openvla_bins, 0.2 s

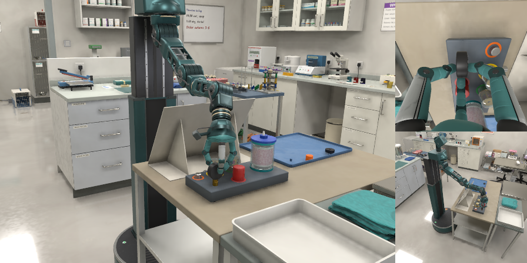R 72 116 1135, -2 97 26, -2 -26 97, 23, tips 0 -19 151, 19 11 152, -16 9 151. Base. Camera 508, 1 -97 -26

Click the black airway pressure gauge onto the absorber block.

128 128 128 128 128 128 65 128 122 128 133 131 129 122 131 129 128 128 128
